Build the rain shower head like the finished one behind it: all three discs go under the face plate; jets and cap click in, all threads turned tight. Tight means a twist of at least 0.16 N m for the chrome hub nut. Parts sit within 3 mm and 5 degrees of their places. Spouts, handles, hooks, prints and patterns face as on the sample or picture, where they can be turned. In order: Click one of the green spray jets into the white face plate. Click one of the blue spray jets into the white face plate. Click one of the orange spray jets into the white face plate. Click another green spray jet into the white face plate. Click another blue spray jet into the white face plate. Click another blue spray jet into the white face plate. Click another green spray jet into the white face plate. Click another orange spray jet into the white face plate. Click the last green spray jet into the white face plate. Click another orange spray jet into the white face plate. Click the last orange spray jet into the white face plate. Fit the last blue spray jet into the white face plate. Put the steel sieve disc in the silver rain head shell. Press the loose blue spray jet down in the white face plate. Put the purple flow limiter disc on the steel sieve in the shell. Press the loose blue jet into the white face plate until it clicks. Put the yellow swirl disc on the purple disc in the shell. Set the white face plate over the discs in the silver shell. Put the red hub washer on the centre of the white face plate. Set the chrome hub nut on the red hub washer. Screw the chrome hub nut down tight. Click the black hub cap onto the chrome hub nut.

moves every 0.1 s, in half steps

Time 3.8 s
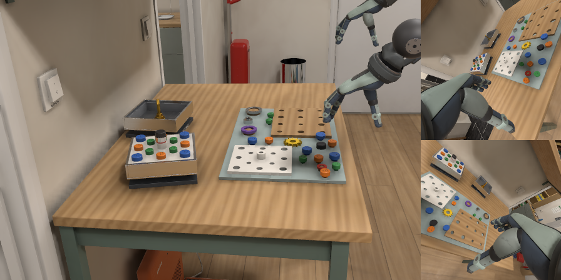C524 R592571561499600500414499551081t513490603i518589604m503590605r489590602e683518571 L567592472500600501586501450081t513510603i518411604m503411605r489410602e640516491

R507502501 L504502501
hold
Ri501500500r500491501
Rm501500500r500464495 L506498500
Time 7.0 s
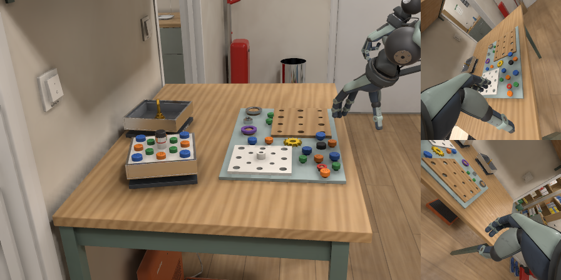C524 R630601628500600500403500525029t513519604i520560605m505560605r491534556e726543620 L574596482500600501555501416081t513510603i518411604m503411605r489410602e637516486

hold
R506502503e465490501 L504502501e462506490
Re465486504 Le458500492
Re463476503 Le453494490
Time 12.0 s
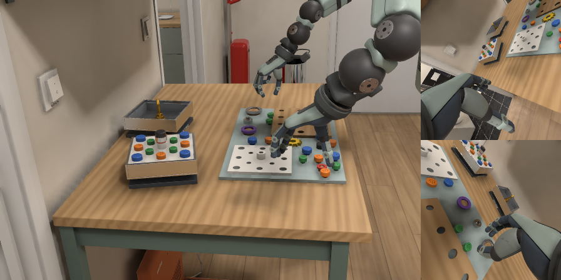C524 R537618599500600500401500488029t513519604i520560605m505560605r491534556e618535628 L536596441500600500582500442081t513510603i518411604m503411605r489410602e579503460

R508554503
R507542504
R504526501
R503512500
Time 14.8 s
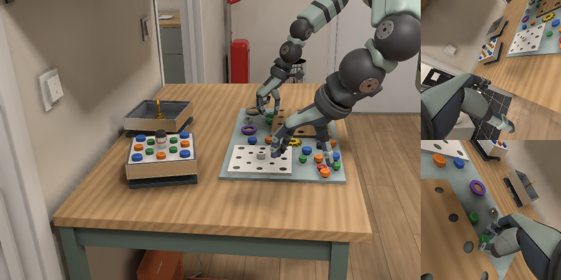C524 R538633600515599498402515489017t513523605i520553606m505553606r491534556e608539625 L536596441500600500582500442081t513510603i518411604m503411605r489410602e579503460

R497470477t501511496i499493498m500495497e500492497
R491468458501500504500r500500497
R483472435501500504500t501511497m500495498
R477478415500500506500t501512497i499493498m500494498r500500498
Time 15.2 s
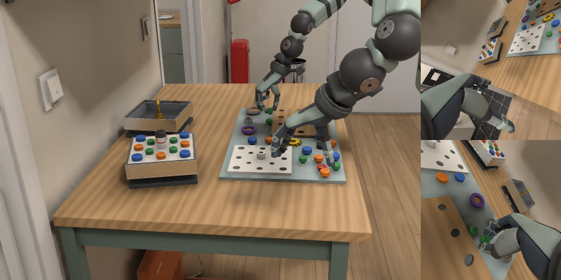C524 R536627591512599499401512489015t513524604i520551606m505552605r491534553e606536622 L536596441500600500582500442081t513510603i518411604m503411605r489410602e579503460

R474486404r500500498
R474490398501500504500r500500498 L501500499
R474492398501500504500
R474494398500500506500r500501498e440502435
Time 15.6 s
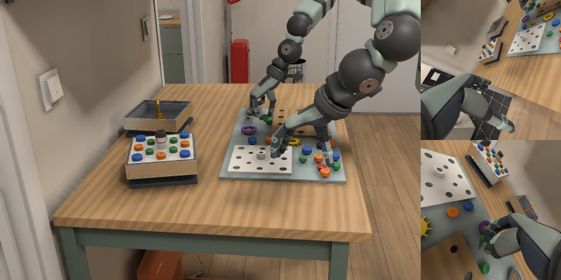C524 R530625570509600499401509489014t513524604i520551606m506552605r491534550e593532610 L536596441500600500582500442081t513510603i518411604m503411605r489410602e579503460

R476498400500500506500
R474500401500500506500
R473502400t501513496r500501498
R473504400501500504500
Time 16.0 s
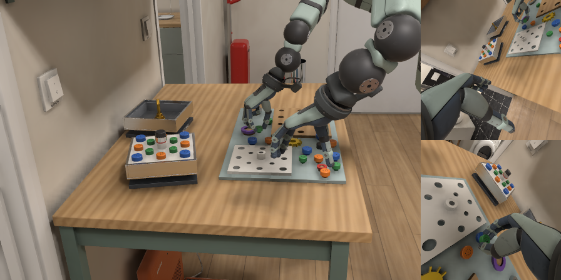C524 R523625548506600499401506489014t513524604i520551606m506552605r491535549e581533593 L536596440500600500582500442081t513510603i518411604m503411605r489410602e579503460

R474504401500500506500
R477506407500500506500
R480506418500500506500
R483508432500500506500e482526439
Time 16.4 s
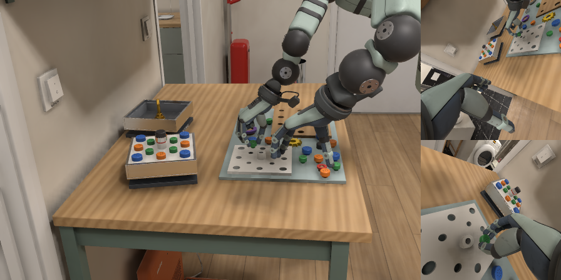C524 R518627527502600500401502489014t513525604i520551606m506552605r491535547e574536575 L536597440500600500582500442081t513510603i518411604m503411605r489410602e579503460

R487508445e486526452
R491510460500500503500
R496512479
R501512496
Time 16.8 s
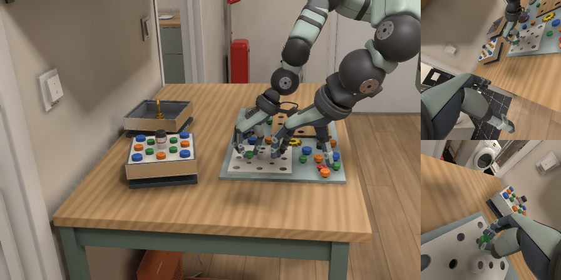C524 R515629518500600500401500489014t513525604i520551606m506552605r491535547e572541567 L536596440500600500582500442081t513510603i518411604m503411605r489410602e579503460

R503508503
R503504503
R503502503
hold
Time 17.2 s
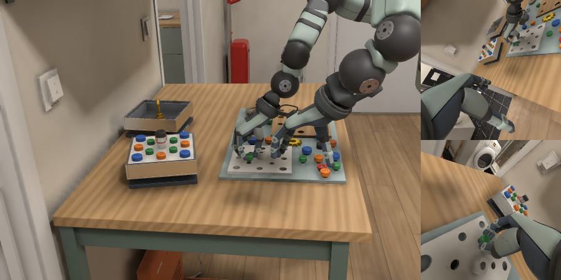C524 R515631518500600500401500489014t513525604i520551606m506552605r491535547e572541566 L536596440500600500582500442081t513510603i518411604m503411605r489410602e579503460

R501500501
hold
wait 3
R503498503
R504498504
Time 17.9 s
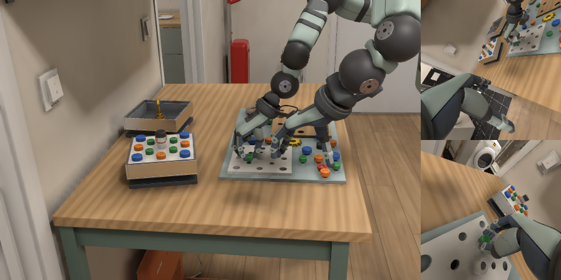C524 R515631518500600500401500489014t513525604i520551606m506552605r491535547e572542566 L536597440500600500582500442081t513510603i518411604m503411605r489410602e579503460

hold
hold
Rt502513496m499495498r500501499
hold
R501498501
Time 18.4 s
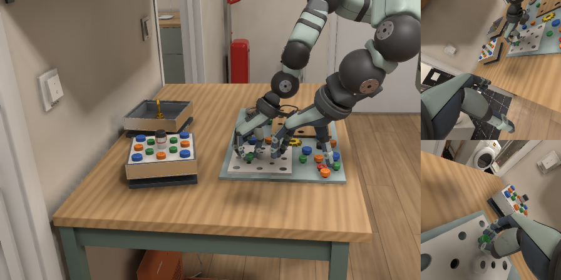C524 R515631518500600500401500489014t513525604i520551606m505552605r491536547e572541567 L536596440500600500582500442081t513510603i518411604m503411605r489410602e579503460

R500500500
R499502499
R499506499
R500506500
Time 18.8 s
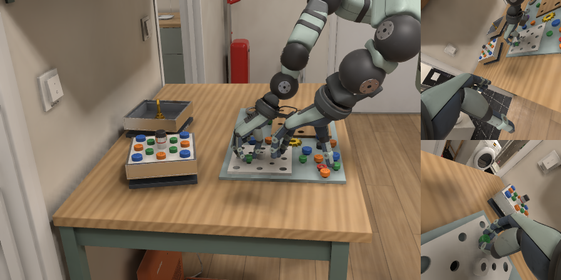C524 R514632518500600500401500489014t513525604i520551606m505552605r491536546e572542566 L536596440500600500582500442081t513510603i518411604m503411605r489410602e579503460

R501506501
R503506503
hold
Ri499492497m500496499
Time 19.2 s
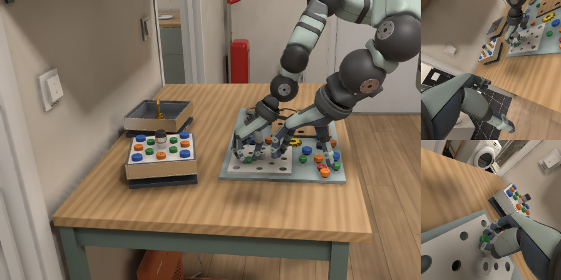C524 R515633518500600500401500489014t513525604i520551606m505552605r491536546e571543566 L536596440500600500582500442081t513510603i518411604m503411605r489410602e579503460

hold
hold
R503500500t501509497i498494498m500496499
Rt500503499i499498499m500499499
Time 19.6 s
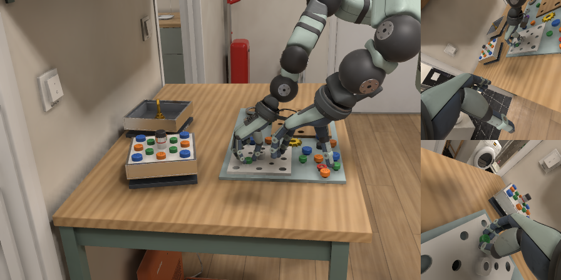C524 R514633518500600500401500489014t513525604i520551605m505552605r491536546e571543566 L536597440500600500582500442081t513510603i518411604m503411605r489410602e579503460

Rt500499500i500501500m500501500
hold
Ri500501500m500501500
R503496503t500499500i500501500m500501500
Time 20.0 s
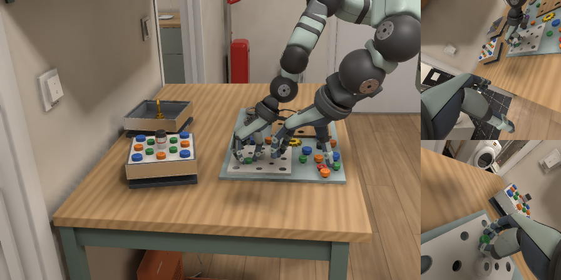C524 R514633518500600500401500489017t513523604i520552606m505553605r491536546e571543566 L536597440500600500582500442081t513510603i518411604m503411605r489410602e579503460

R504484504t500497500i500503500m500503500
R503472503t500494500i500507500m500506500r500499503
R492476500t500496500r500498505
R480488500t500498500r500498506
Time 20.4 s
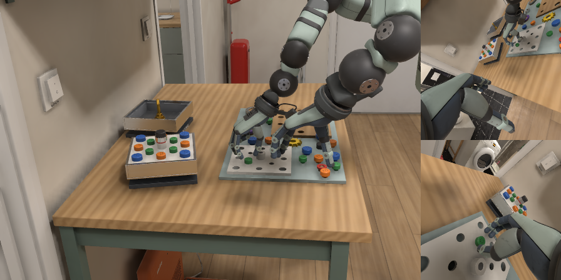C524 R514629518500600500401500489027t513518604i520558606m505558605r491535549e572541566 L536596440500600500582500442081t513510603i518411604m503411605r489410602e579503460

R480502500r500499505
R486510500m501501500r500499504
R494514500
R500518500
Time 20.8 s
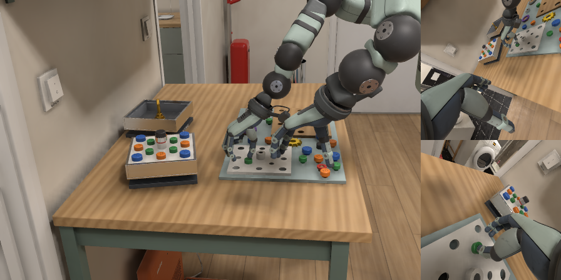C524 R510631517500600500401500489030t513518604i520560606m505560606r491533555e571543564 L536597440500600500582500442081t513510603i518411604m503411605r489410602e579503460

R503520503
R504526504t500502501
hold
Rt501502501
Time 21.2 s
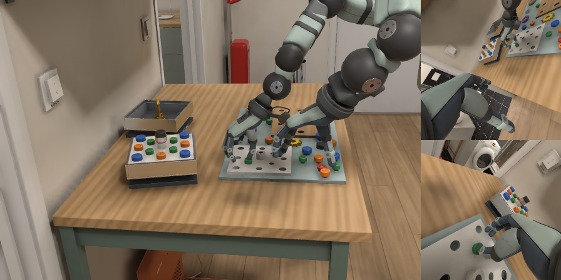C524 R510631517500600499401500489030t512518604i520560606m506560606r491533555e571544564 L537596440499600500582501442081t513510603i518411604m503411605r489410602e578503460

hold
R504526504
R504524504
R504510504t502503501
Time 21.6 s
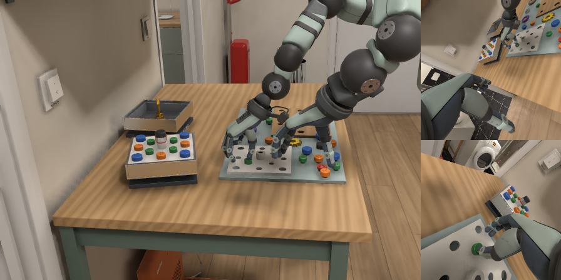C524 R510631517501600500401501489029t512518604i520560606m506560606r491533555e571544564 L537596440500600500582501442081t513510603i518411604m503411605r489410602e578504460

R507494507
R510486521500498503500t501502500
R514480537500496503500
R521480558500494503500t499496500i499504500m500503500e510482561
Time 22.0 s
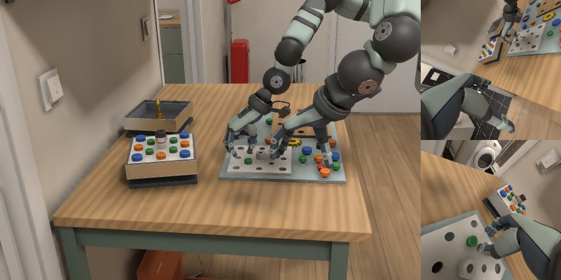C524 R511629521501600500401501487027t514521605i520560606m506560606r491533555e572541568 L536597440500600500582500442081t513510603i518411604m503411605r489410602e579503460

R524486572500492500500t499495500
R526492582500490500500
R527496586500492500500
R526500579500492500500
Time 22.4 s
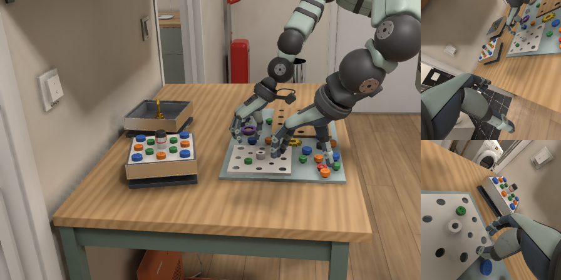C524 R516627538500600500402500481035t513516605i519564606m506563606r491533555e577536585 L536596440500600500582500442081t513510603i518411604m503411605r489410602e579503460

R523502568500492500500
R518506555500492500500
R514510542
R509510525500498500500
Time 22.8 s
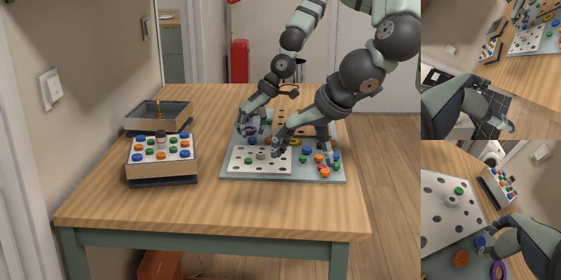C524 R520629551500600500403500476035t513516605i519564606m506563606r491533555e582536596 L536596441500600500582500442081t513510603i518411604m503411605r489410602e579503460

R503506508
hold
hold
hold
hold
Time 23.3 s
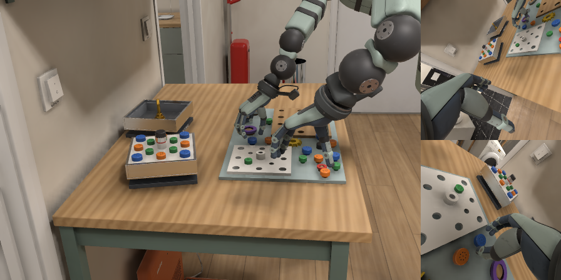C524 R520630551500600500403500476035t513516605i519564606m506563606r491533555e582536597 L536596440500600500582500442081t513510603i518411604m503411605r489410602e579503460

R501512501
R500524500t500504500i500498500m500498500
R501520499t500507500i500494500m500494500
R501508499t500507500
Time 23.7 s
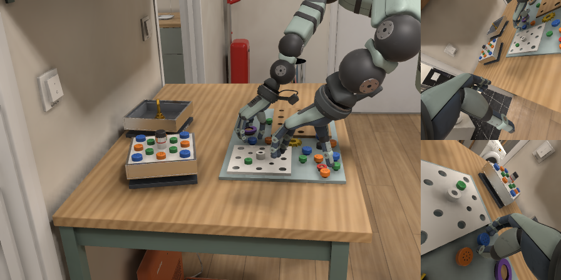C524 R520633551500600501403500476032t513517605i519563606m506562606r491533555e581539596 L536596440500600500582500442081t513510603i518411604m503411605r489410602e579503460

R503502500t500506500i500494500m500494500
Rt500502500m500497500
Rt500505498i500498499m500497499
Rt501511497i500496499m499496498r500501498
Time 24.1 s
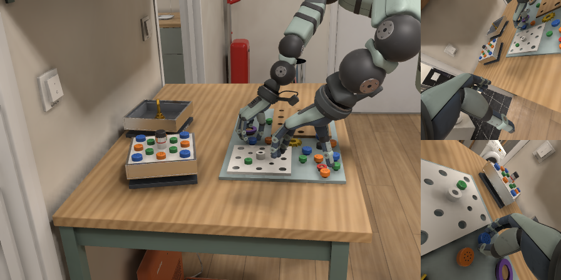C524 R520634551500600501403500476023t513522605i520557606m506557606r491533555e581539596 L536596440500600500582500442081t513510603i518411604m503411605r489410602e579503460

R501492501499496499500t501514495i500495498m499495497r500500497e503504508
R500482497499494499500t501512497m500494498
R491476489500492500500t501512497i499493499m500493498r500500498
R482474476500490500500i499493499r500500498
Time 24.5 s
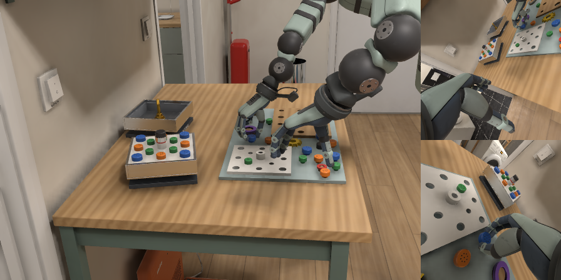C524 R519632551501600500404501473021t513524604i520557605m505557605r491534552e581538597 L536596441500600500582500442081t513510603i518411604m503411605r489410602e579503460

R474478466500490500500r500500498
R473484462499490501500
R476496468499490501500r500501498
R482504476501492501500
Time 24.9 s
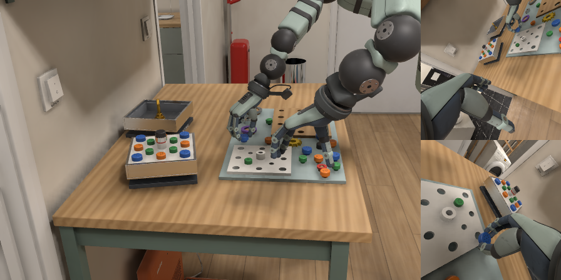C524 R513628543500600500406500465020t513523604i520556606m505556605r491534550e578538591 L536597440500600500582500442081t513510603i518411604m503411605r489410602e579503460

R491510489
R500510497r500501498
R503508503
R503504503
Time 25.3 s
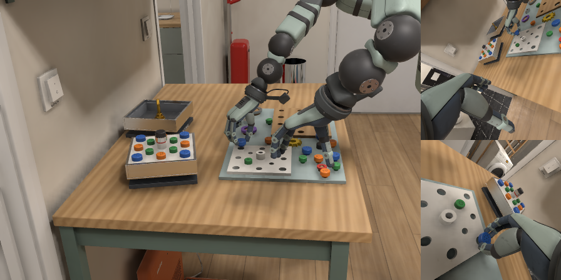C524 R512630541500600501407500463020t513523604i520556606m505556605r491535547e577540589 L536596440500600500582500442081t513510603i518411604m503411605r489410602e579503460

hold
R503500500
hold
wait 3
R500502500
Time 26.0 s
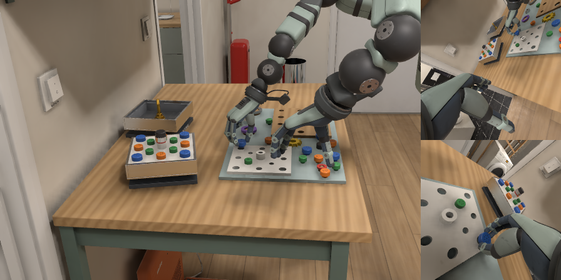C524 R512630541500600500407500463020t513523604i520556606m505556605r491535547e577540589 L536596440500600500582500442081t513510603i518411604m503411605r489410602e579503460

R500504500
R500506500
R500506500
R501506501
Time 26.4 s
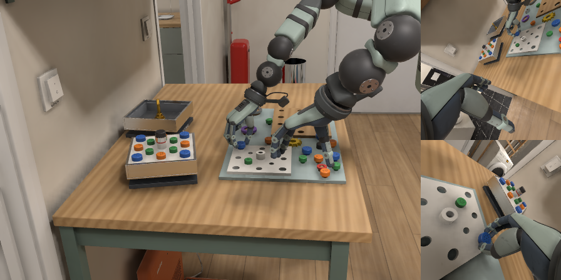C524 R511632541500600500407500463020t513523604i520556606m505556605r491535547e576541588 L536596440500600500582500442081t513510603i518411604m503411605r489410602e579503460

R503506500
hold
hold
hold
R503500503t500506499i499497499m500497499
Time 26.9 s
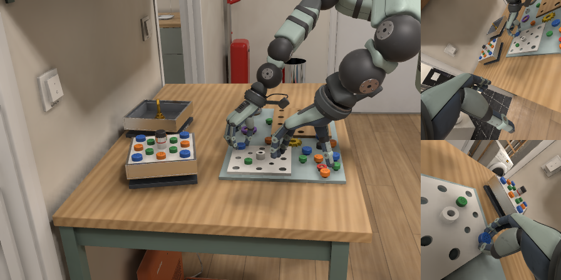C524 R511633541500600500407500463020t513523604i520556606m505556605r491535547e576542588 L536596440500600500582500442081t513510603i518411604m503411605r489410602e579503460

Rt501500500i500499500m500499500
Rt500499500i500501500m500501500
hold
Ri500501500m500501500
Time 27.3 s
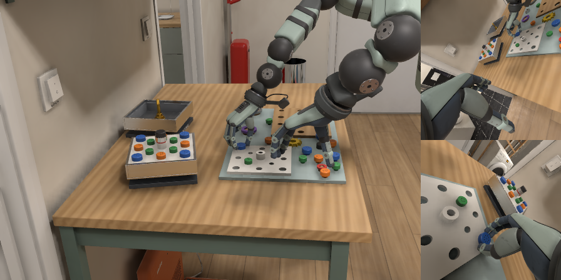C524 R511633541500600500407500463024t513521605i520558606m505557605r491535547e576542588 L536596440500600500582500442081t513510603i518411604m503411605r489410602e579503460

R503496500t500499500i500502500m500502500
R503486500t500495500i500505500m500505500
R500474500t500493500i500505500m500506500r500499504
R487476496t500495500m500504500r500498505
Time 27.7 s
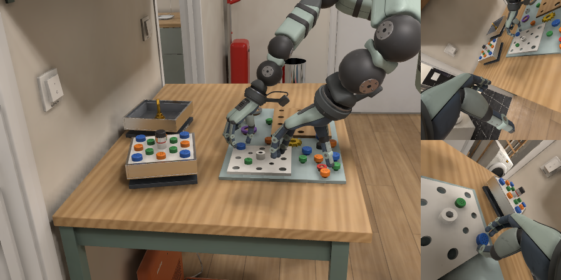C524 R511631541500600501407500463032t513517605i520562606m505562606r491535548e577540588 L536596440500600500582500442081t513510603i518411604m503411605r489410602e579503460

R475488489r500499506
R476500487r500500505
R484510493
R494516497
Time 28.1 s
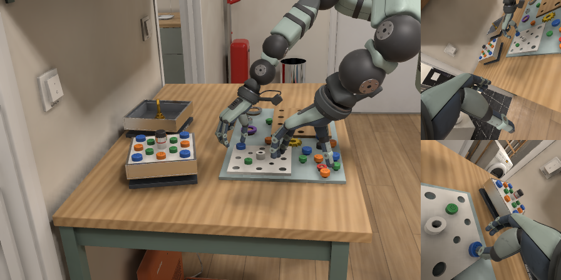C524 R506630539500600501407500463036t513515605i520563606m505564606r491534554e575542584 L536597440500600500582500442081t513510603i518411604m503411605r489410602e579503460

R499518501
R504522501t500501500
R504528504
R504528504t500503500
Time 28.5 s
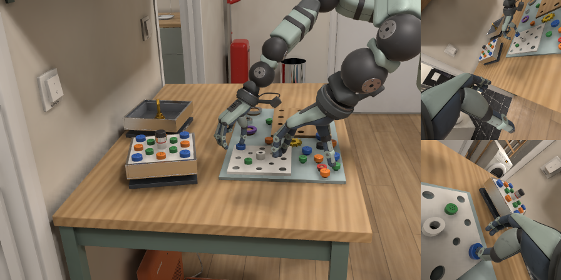C524 R506631538500600500407500464037t512514604i520563606m505564606r491534555e574543583 L537596440499600500582501442081t513510603i518411604m503411605r489410602e578503460

hold
hold
hold
R506510506t501504501
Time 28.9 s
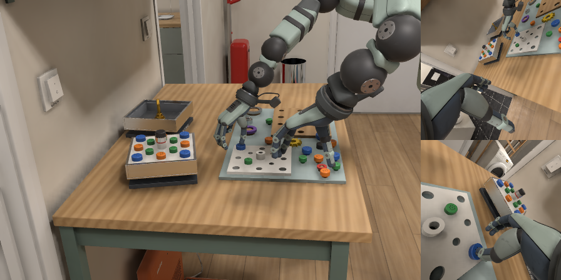C524 R505631538501600500407501464038t512513604i520563606m505564606r491534555e574543583 L537596440499600500582501442081t513510603i518411604m503411605r489410602e578504460

R508494506499500501500
R523484511t501503501e511488528
R541478518t500503500i500498500m500498500
R564478530t500501500
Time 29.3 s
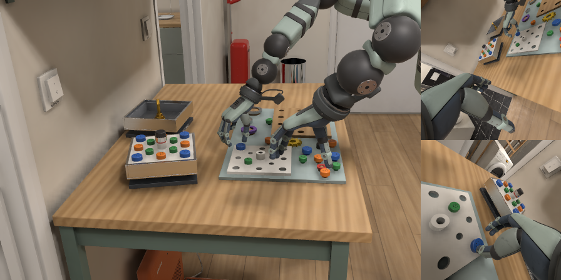C524 R509629541501600500407500464033t513518605i520563606m505563606r491534555e577540588 L536597440500600500582500442081t513510603i518411604m503411605r489410602e579503460

R578484535
R578494535t499499500
R572500532
R561506527
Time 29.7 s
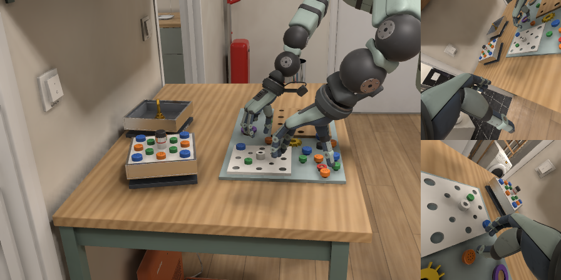C524 R526627548500600500407500464032t513517605i520561606m505562606r491534555e584534599 L536596440500600500582500442081t513510603i518411604m503411605r489410602e579503460

R545510520
R525510511
R510506504
R503504500
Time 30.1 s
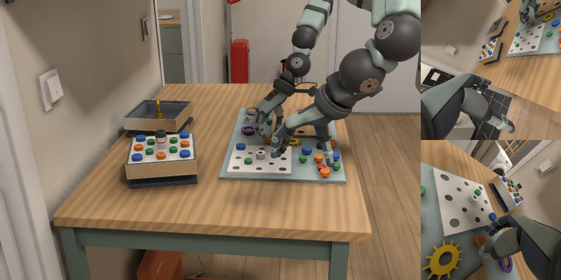C524 R532629551500600500407500464032t512517605i520561606m505562606r491534555e586534603 L536596440500600500582500442081t513510603i518411604m503411605r489410602e579503460

hold
hold
hold
R501512501
